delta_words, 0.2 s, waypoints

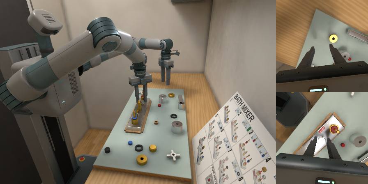R -3 478 903, 0 100 0, 92 -1 40, 39. L 172 442 1107, 0 100 0, 35 0 -94, 60. Base. Camera 556, -2 42 91, 100 5 0

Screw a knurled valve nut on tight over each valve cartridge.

R left 1 up 38 near 1 tipaway 0 L up 1 tipaway 0 B500500500
